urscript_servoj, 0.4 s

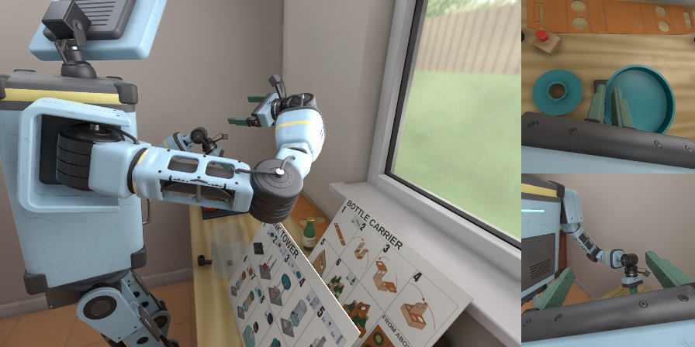R joints 80 34 -57 87 -28 73 -91, 416 -45 495, -44 89 -7, 81 43 40, 110. L joints 25 33 -13 110 -134 79 -5, 492 260 166, 50 -33 -80, -51 -86 4, 11. Torso joints 518. Base. Camera 35 -798 641, 47 79 -40, 86 -51 -1
servoj([1.3961, 0.5987, -1.0035, 1.5230, -0.4826, 1.2827, -1.5808]) # right
rq_move(0) # right
servoj([0.4370, 0.5789, -0.2298, 1.9158, -2.3408, 1.3832, -0.0862]) # left
rq_move(228) # left
set_torso([0.518])
set_base([0.000, 0.000, 0.0000])

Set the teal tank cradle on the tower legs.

servoj([0.4208, 0.5418, -0.2865, 2.0217, -2.4197, 1.4268, 0.0180]) # left
rq_move(255) # left
